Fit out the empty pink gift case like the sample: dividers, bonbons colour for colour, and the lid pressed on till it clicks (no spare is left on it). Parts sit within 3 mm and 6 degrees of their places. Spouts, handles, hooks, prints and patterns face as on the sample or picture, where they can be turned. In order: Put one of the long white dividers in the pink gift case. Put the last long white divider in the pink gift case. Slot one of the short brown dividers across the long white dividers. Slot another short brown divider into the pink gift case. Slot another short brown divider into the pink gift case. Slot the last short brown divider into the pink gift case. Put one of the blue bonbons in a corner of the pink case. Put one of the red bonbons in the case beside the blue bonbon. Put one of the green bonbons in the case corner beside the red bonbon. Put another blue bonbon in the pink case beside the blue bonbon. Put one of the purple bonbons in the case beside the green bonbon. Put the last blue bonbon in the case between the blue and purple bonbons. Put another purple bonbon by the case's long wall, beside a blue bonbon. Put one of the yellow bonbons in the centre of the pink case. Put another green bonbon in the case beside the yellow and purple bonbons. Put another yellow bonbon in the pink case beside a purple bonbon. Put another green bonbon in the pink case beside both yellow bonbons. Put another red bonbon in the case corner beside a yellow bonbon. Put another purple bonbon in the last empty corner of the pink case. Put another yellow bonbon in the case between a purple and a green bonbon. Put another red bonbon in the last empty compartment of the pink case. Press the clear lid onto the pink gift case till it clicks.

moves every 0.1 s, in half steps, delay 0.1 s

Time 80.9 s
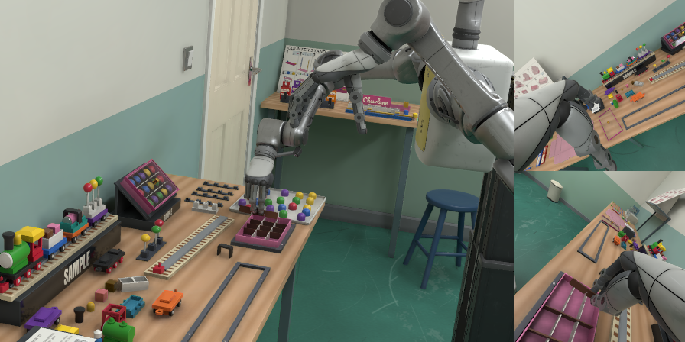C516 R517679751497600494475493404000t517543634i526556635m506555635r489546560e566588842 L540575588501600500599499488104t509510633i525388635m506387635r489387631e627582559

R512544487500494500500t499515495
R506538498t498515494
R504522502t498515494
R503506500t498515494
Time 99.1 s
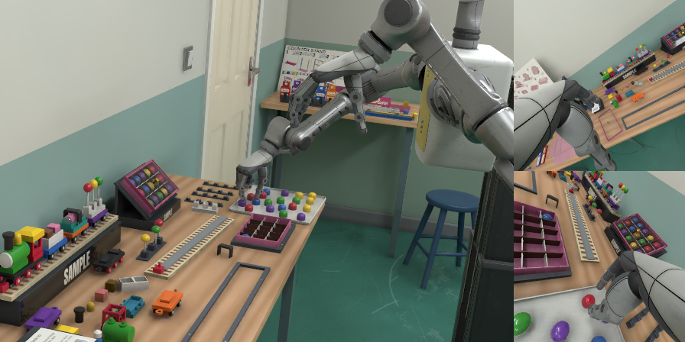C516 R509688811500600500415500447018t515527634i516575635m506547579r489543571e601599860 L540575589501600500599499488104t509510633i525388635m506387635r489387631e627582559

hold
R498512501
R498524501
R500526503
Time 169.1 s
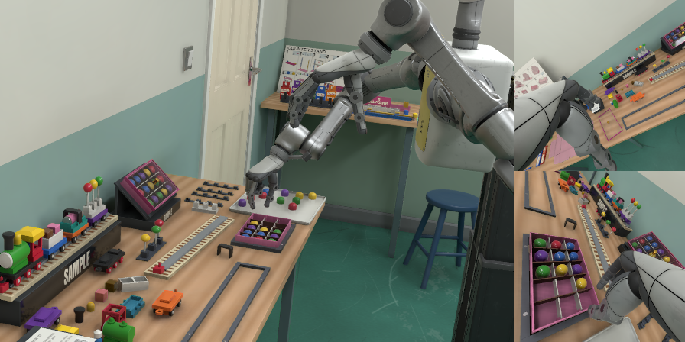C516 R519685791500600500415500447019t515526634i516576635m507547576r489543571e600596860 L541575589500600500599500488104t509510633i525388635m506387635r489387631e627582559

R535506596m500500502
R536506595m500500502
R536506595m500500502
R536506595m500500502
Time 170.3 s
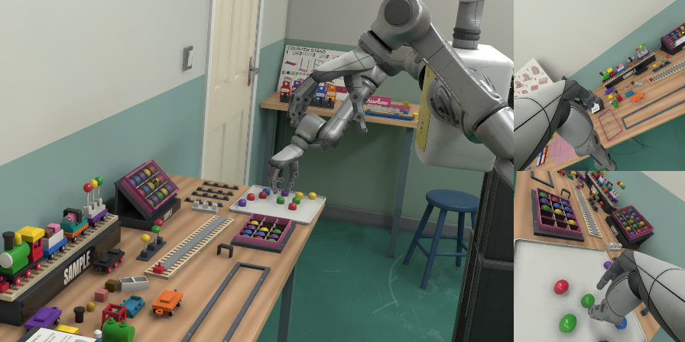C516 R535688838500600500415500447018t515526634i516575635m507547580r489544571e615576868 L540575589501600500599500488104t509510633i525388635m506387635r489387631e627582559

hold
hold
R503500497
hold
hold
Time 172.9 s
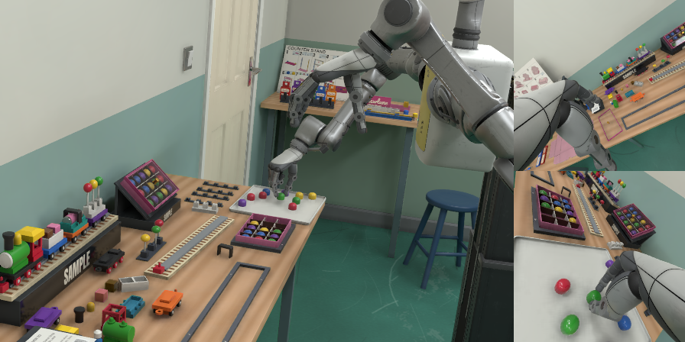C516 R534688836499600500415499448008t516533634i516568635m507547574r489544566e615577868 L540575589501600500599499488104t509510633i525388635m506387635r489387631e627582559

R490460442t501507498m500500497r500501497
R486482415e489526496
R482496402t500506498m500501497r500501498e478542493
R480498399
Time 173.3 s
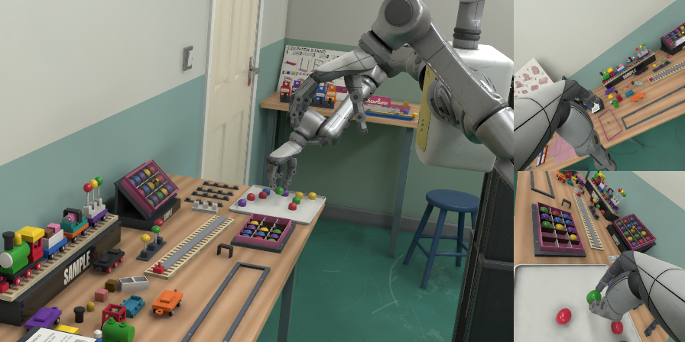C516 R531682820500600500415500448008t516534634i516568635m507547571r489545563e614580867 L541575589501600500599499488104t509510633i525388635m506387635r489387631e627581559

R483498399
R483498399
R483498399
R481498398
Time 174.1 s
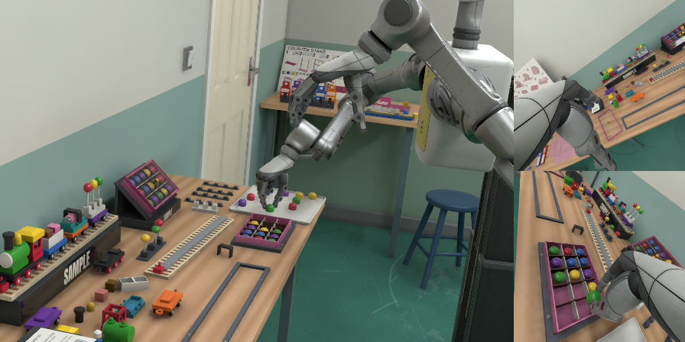C516 R523684776500600500415500448008t516533634i516568635m507548570r489545562e596604856 L540575589501600500599499488104t509510633i525388635m506387635r489387631e627581559

R496534467
R499534490
R503520500
hold
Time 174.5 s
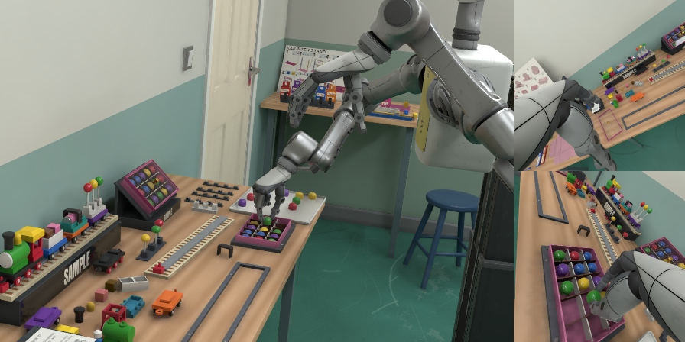C516 R523690772500600500415500448008t516533634i516568635m507548570r489545562e594610852 L540575589501600500599499488104t509510633i525388635m506387635r489387631e627582559

hold
hold
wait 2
R501498504
hold
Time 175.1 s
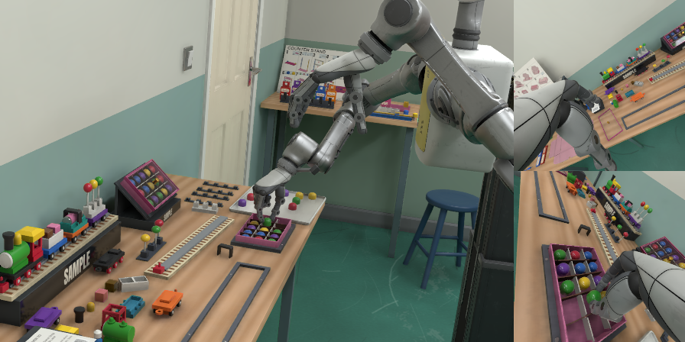C516 R523690772499600500415499447008t516533634i516568635m507548570r489545562e594610852 L540575589501600500599499488104t509510633i525388635m506387635r489387631e627582559

R503498503
hold
hold
R504504502
R506506500t500505499i501495499r500501500
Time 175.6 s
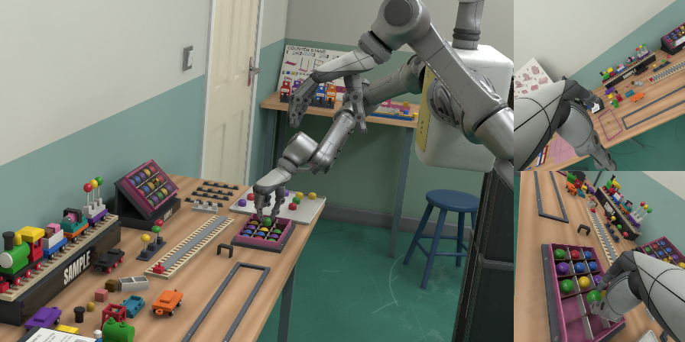C516 R523691772499600500415499447008t516533634i516568635m507548570r489545562e595610852 L540575589501600500599499488104t509510633i525388635m506387635r489387631e627582559

R506504500t500502500i500498500
Rt500499500i500501500r500499500
Rr500499500
Rt500499500i500501500
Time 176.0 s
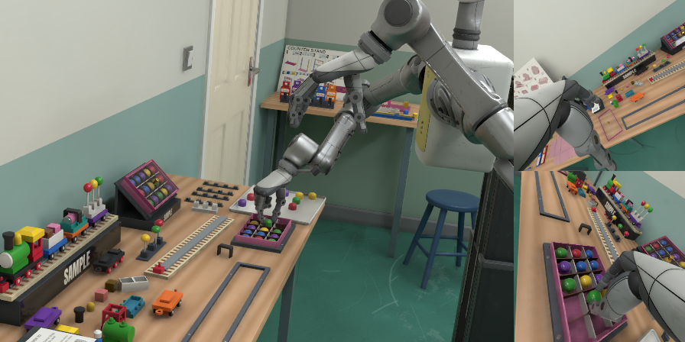C516 R523691772499600500415499447011t516532634i516570636m507548570r489545562e595611852 L540575589501600500599500488104t509510633i525388635m506387635r489387631e627582559

Rt500499500i500501500
R501496502
R503482503t500496500i500504500m500500501r500500501
R505468509m500498504r500499505
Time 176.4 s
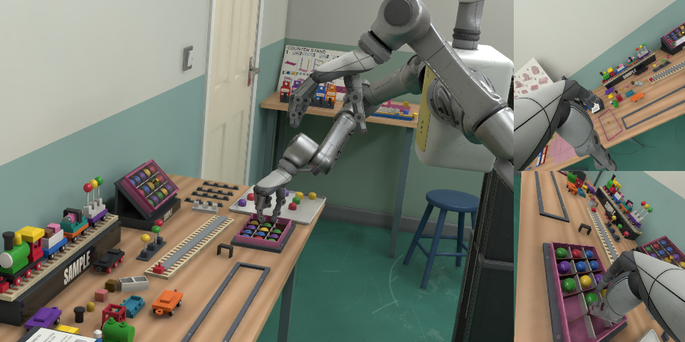C516 R523690772499600500415499447013t515530634i516571636m507548570r489545562e595610853 L540575589501600500599499488104t509510633i525388635m506387635r489387631e627582559

R515468530m500498505r500499506
R525476557t500498500m499500507r500499506
R535490578m499501506r500500504
R541502591r500500503
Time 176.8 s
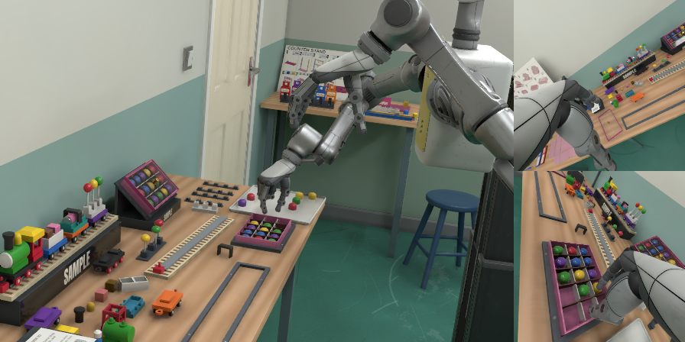C516 R528685783499600500415499448017t515527634i517575636m507547577r489543569e602601859 L540575589501600500599499488104t509510633i525388635m506387635r489387631e627582559

R542508596
R542508596m500500502
R541508594
R542508596m500500501
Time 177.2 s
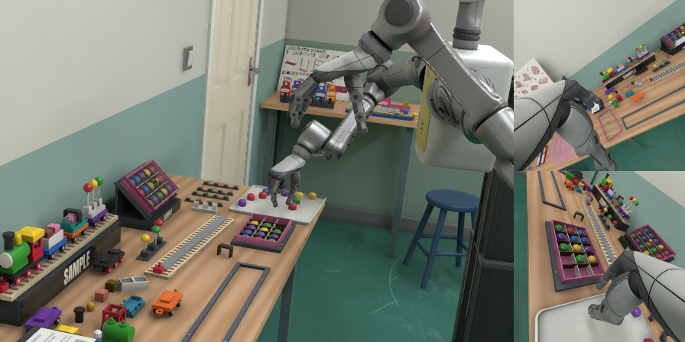C516 R536687804499600500415499447017t515527634i517575636m507547580r489543571e616591866 L541575589501600500599500488104t509510633i525388635m506387635r489387631e627582559

R541506591
R537506584
R527504563
R518504543500500497500
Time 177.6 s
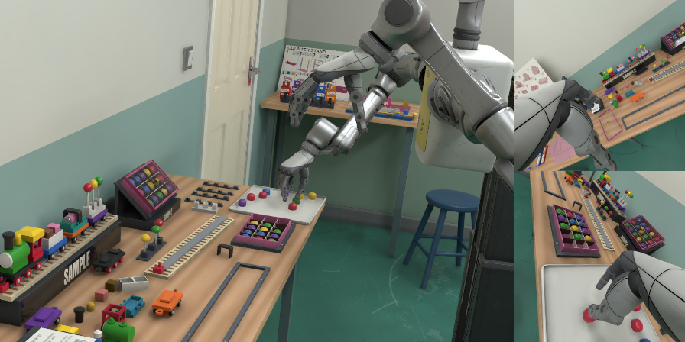C516 R543688822499600500415499447017t515527634i517575636m507547580r489543571e624583868 L541575589500600500599500488104t509510633i525388635m506387635r489387631e627582559

R510502521
hold
hold
hold
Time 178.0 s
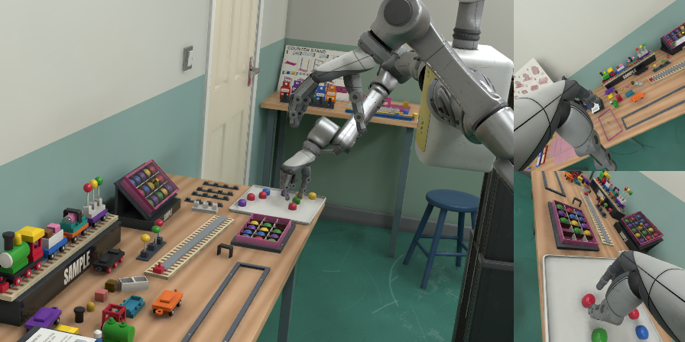C516 R544688825500600500415500447017t515527634i517575636m507547580r489543571e624582869 L540575589501600500599499488104t509510633i525388635m506387635r489387631e627582559

hold
hold
R502498499
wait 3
R502512499501500502500
R500524500
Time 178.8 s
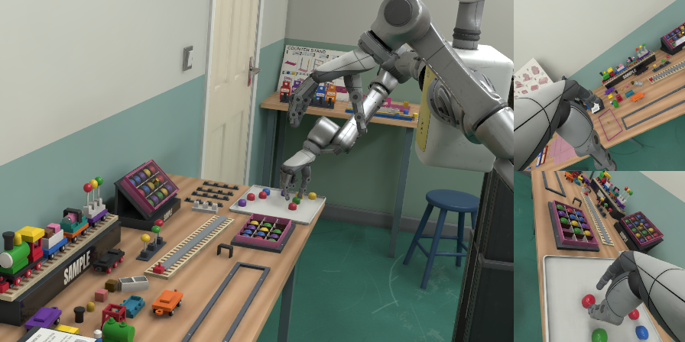C516 R544689825500600500415500447017t515527634i517575636m507547580r489543571e625583868 L540575589501600500599499488104t509510633i525388635m506387635r489387631e627582559

R500528500
R500524500
R502514499
hold
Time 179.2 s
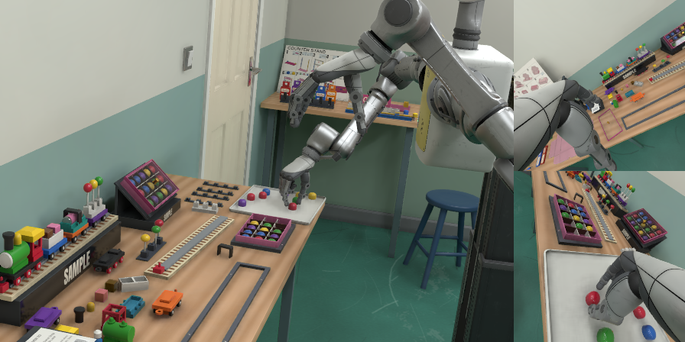C516 R544694824500600500415500447017t515527634i517575636m507547580r489543571e624588868 L540575589501600500599499488104t509510633i525388635m506387635r489387631e627582559

hold
Rt500501501i500497500
Rt501504501i500494500
Rt501505500
Rt501506500i500494500
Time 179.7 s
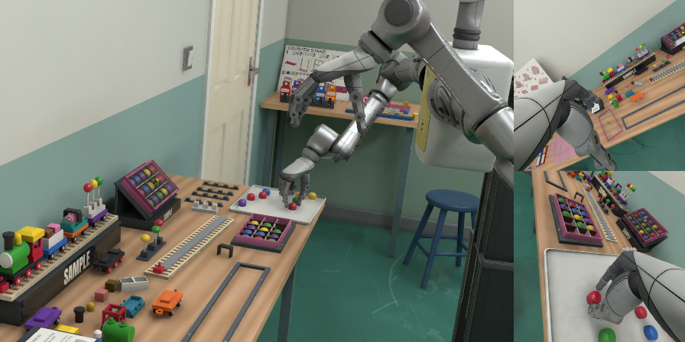C516 R544695824500600500415500447013t515529635i517571636m507547580r489543571e624588868 L540575589501600500599500488104t509510633i525388635m506387635r489387631e627582559

Rt501506500i500494500
Rt500503499i500496499
Rt501507497i501492497m500500497r500500498
Rt500507497r500500497
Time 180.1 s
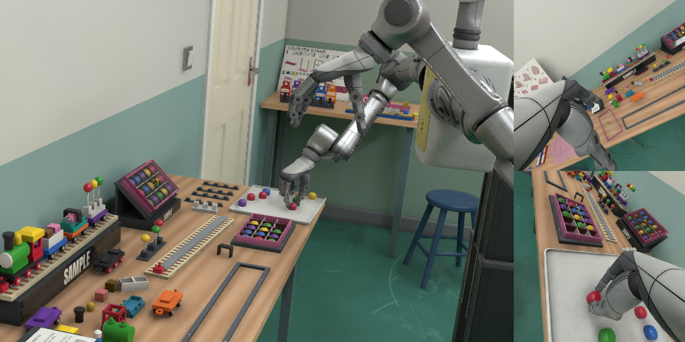C516 R544694824500600500415500447010t515531635i516568636m507547580r489543571e624588868 L540575589501600500599500488104t509510633i525388635m506387635r489387631e627582559

R503496500t501510498i501491498m500500496r500500497
R503480500t501509498i501492498m500500497r500500497
R500462497t500509498m500500497r500500497
R491446487t500509498m500500497r500500497
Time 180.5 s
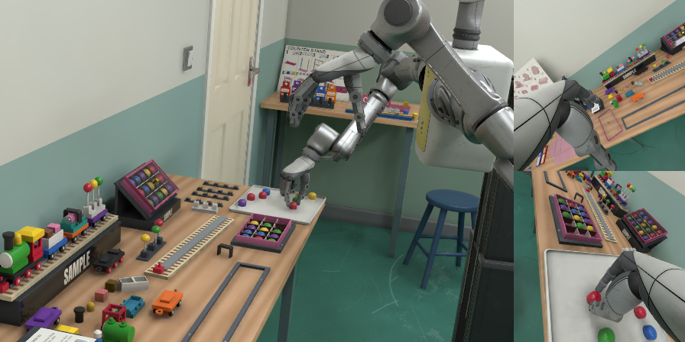C516 R544692825500600500415500447009t516532634i516567636m507547576r489544567e625584868 L540575589501600500599499488104t509510633i525388635m506387635r489387631e627582559

R480442470
R461460444t500508498m500500497r500501497e458492497
R445484423e441528490
R439498413t500508498m500500497e432542485
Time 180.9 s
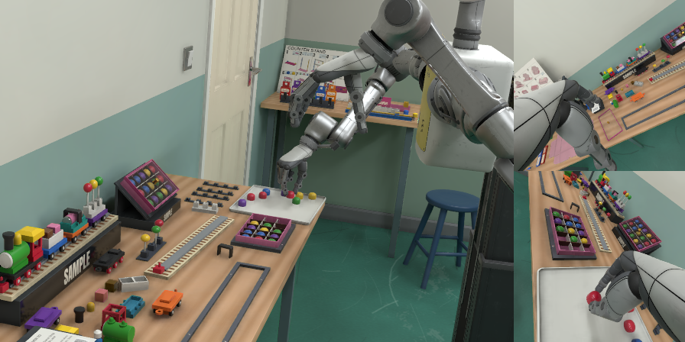C516 R538682815500600500415500447009t516532634i517567636m507547572r489544563e617583867 L541575589500600500599500488104t509510633i525388635m506387635r489387631e627581559

R438498411t500509498m500501498r500501499e427546478
R436496410t500509498e424548473
R439500413t500509498e425548467
R445510423t500508498e431546465
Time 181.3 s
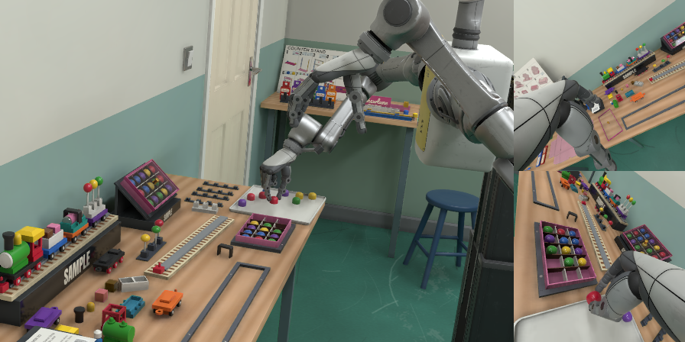C516 R524683795500600500415500447009t516532634i516567636m507548570r489545562e600593861 L540575589501600500599499488104t509510633i525388635m506387635r489387631e627582559

R455520438t500508498e446548464
R475532464t500508498e472546474
R494534487t500508498e491534484
R502522499t500508498e499520493
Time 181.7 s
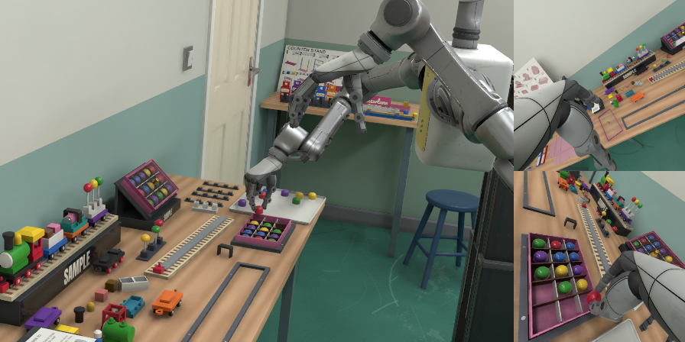C516 R516688784501600500415501447009t516532634i516567636m507548570r489545562e592602855 L540575589501600500599499488104t509510633i525388635m506387635r489387631e627582559

Rt500508498e500508497
Rt500508498
Rt500508498
Rt500508498
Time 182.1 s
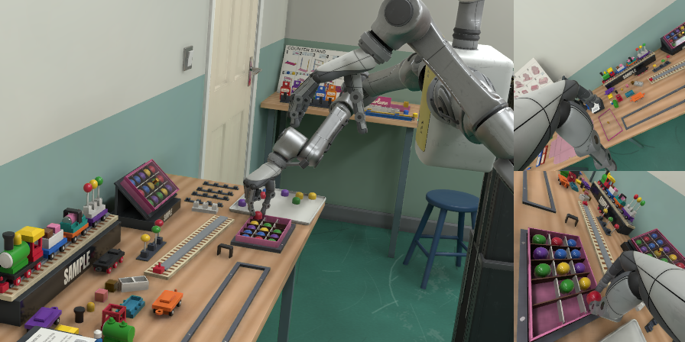C516 R516690784500600500415500447009t516532634i516567636m507548570r489545562e593603855 L540575589501600500599500488104t509510633i525388635m506387635r489387631e627582559

R503502500t500508498
R503504500t500506499i501494499
Rt500502500i500498500
Rt500499500i500501500
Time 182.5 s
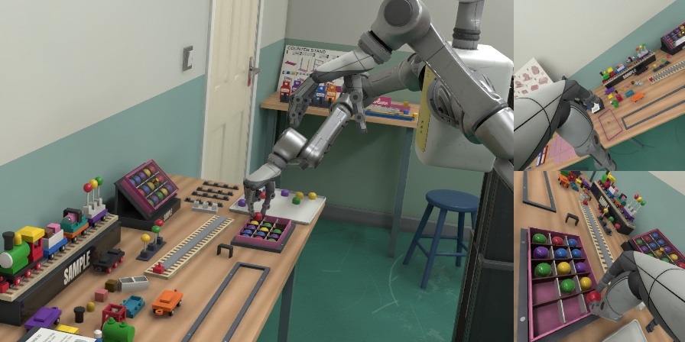C516 R516691784500600500415500447010t515532635i517568636m507548570r489545562e593603855 L540575589501600500599500488104t509510633i525388635m506387635r489387631e627582559

hold
hold
Rt500499500i500501500
Rt500497500i500503500
hold
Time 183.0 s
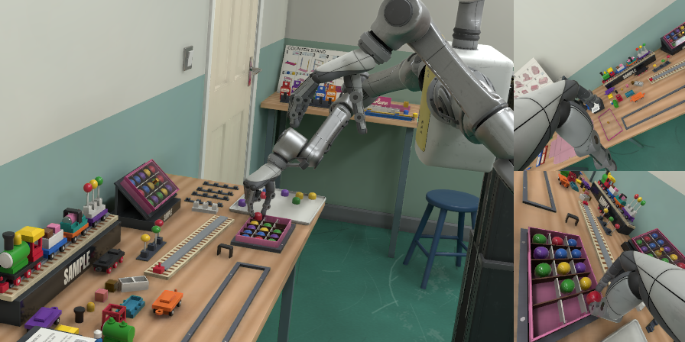C516 R516691784500600500415500447012t515530634i517569636m507548570r489545562e593603855 L540575589501600500599500488104t509510633i525388635m506387635r489387631e627582559

hold
Rt500497500i499503500
R501496502t500496500
R501484504t499493500i499507500m500499503r500499503
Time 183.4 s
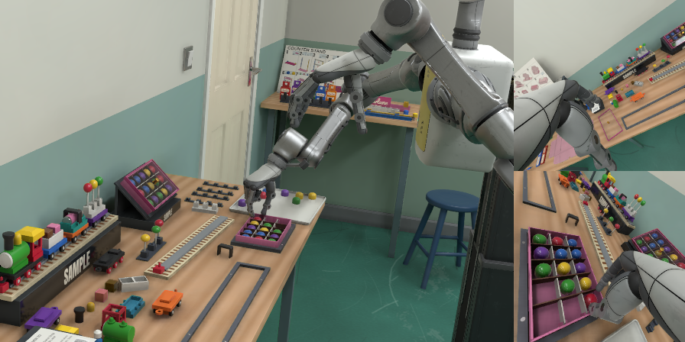C516 R516690784500600500415500447016t515528634i516571635m507548570r489545562e593603855 L540575589501600500599500488104t509510633i525388635m506387635r489387631e627582559

R501472507t499496500m500498504r500499506
R494470526t500501500i500502500m500500503r500499506
R487480553i500499500m500500502r500499505
R481494574m500500502r500499503
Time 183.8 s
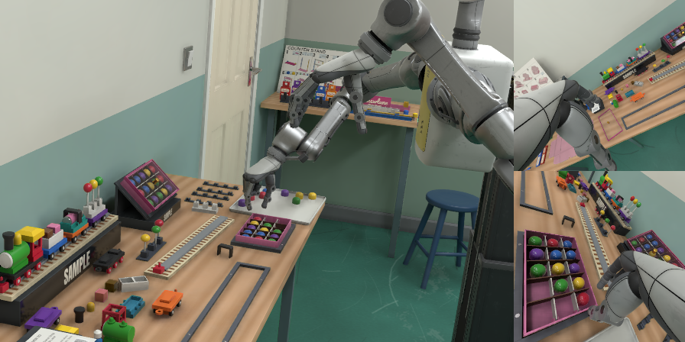C516 R514685790500600500415500447020t515526634i516576636m507547574r489544569e593597858 L540575589501600500599500488104t509510633i525388635m506387635r489387631e627582559

R477504588m500500502r500500502e499458511
R475508594i500499500m500500502e491456508
R475508594m500500502r500500501e485458504
R477508588m500500502e479460500
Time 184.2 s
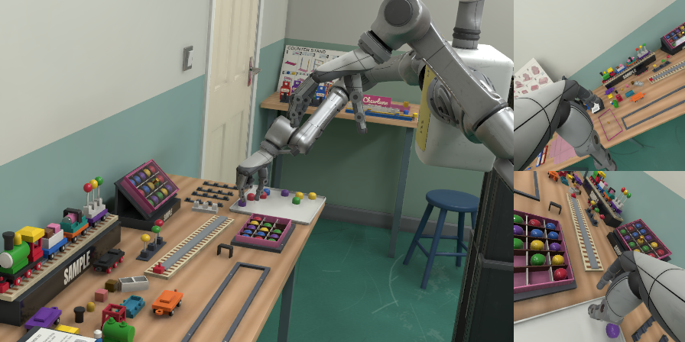C516 R508687809500600500415500447018t515527634i516575636m507547576r489544571e592587860 L540575589501600500599500488104t509510633i525388635m506387635r489387631e627582559

R479506578m500500502e472460495
R484504561m500500502e476468494
R490502540m500500502e482480494
R498500520m500500502e489488496
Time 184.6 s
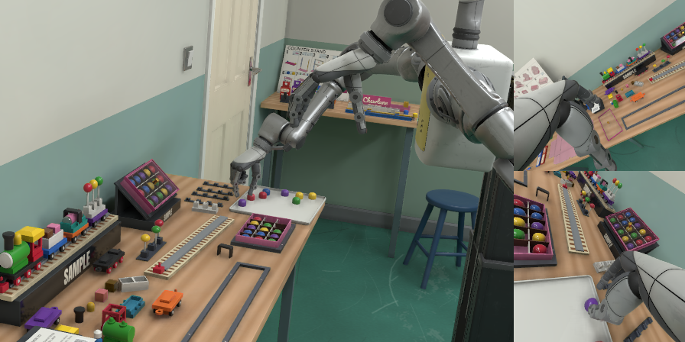C516 R504688823500600500415500447018t515527634i516575636m507547578r489543571e587581859 L540575589501600500599500488104t509510633i525388635m506387635r489387631e627582559

Re496496498
R503498500e496500498
Re496500498
R500500500498500501500
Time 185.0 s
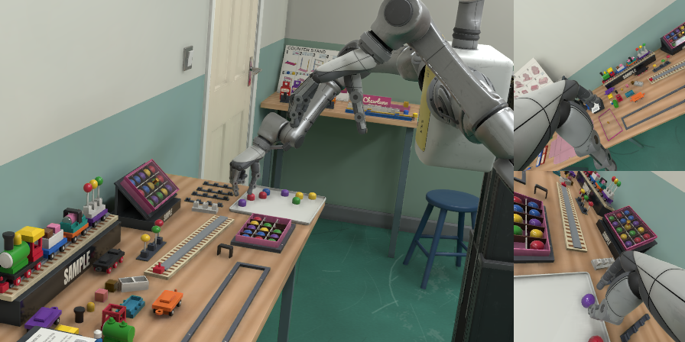C516 R504688823500600500415500447018t515527634i516575636m507547580r489543571e587580858 L541575589501600500599500488104t509510633i525388635m506387635r489387631e627582559

hold
hold
R503510497
R505524496502500499500
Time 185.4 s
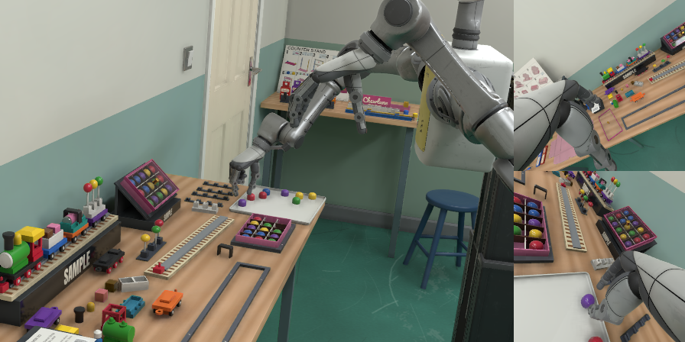C516 R503689823499600499415499447018t515527634i516575636m507547580r489543571e587581858 L540575589501600500599500488104t509510633i525388635m506387635r489387631e627582559

R503528497
R500524500
R503514500
hold
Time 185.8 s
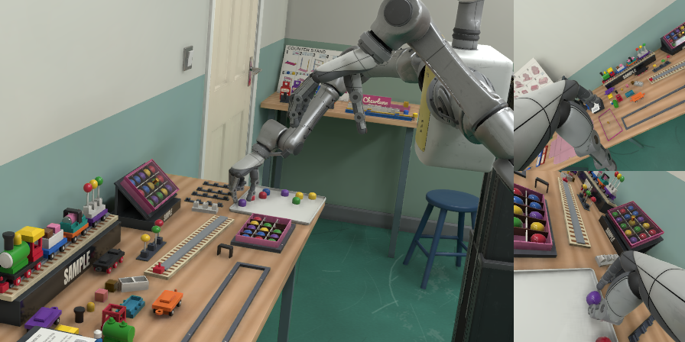C516 R504695823500600500415500447018t515527634i516575636m507547580r489543571e586585857 L540575589501600500599499488104t509510633i525388635m506387635r489387631e627582559

hold
Rt500502500i500497500
Rt501505500i500494500
R500498500i500494500
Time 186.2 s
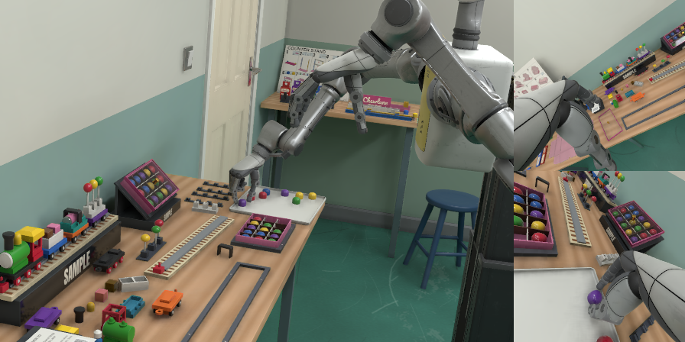C516 R504695823500600500415500447015t515529634i516573636m507547580r489543571e586586857 L540575589501600500599500488104t509510633i525388635m506387635r489387631e627582559

Rt501504500i501494500
Rt501504500i501494500
Rt500500499i500498500
Rt500504499i500494498m500500499r500500499
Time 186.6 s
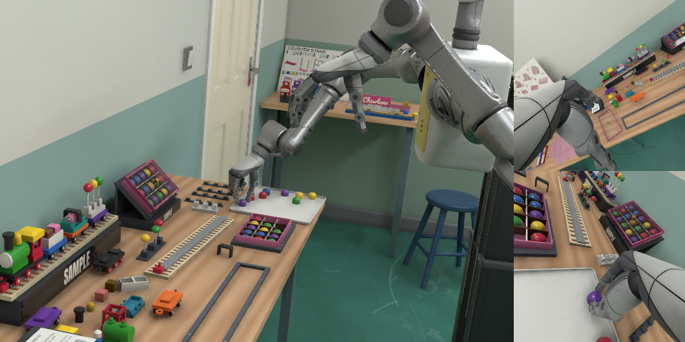C516 R504694823500600500415500447010t515531634i517568636m507547580r489543571e586585857 L540575589501600500599499488104t509510633i525388635m506387635r489387631e627582559

Rt501507498i501492497m500500497r500500497
R503496500i501493498m500500496
R503482500t501509498r500500497
R503466497t501509498m500500497r500500497
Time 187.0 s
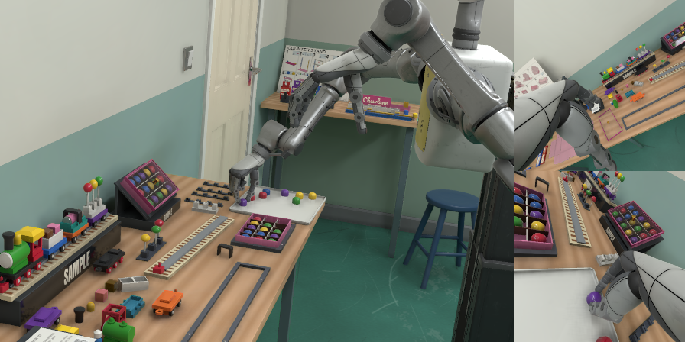C516 R504693823500600500415500447009t515532634i517567635m507547576r489543568e587584858 L540575589501600500599499488104t509510633i525388635m506387635r489387631e627582559

R509450489t501508498m500500497r500500497e508462509
R517442480t501507498i501493498m500500497r500500497e516462513
R535458455t500507499m500500497r500501497e534496516
R550482432e544528515
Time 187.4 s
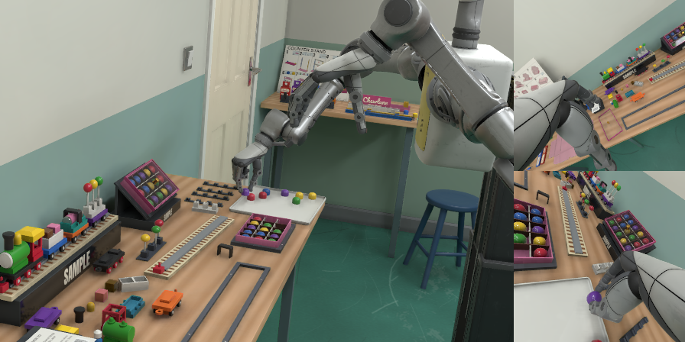C516 R507683818500600501415500447008t516532634i517567635m507547573r489544564e592579861 L540575589501600500599499488104t509510633i525388635m506387635r489387631e627582559

R557494422m500501497e539542509
R559498418t501507498r500501499
R558500417
R559502415
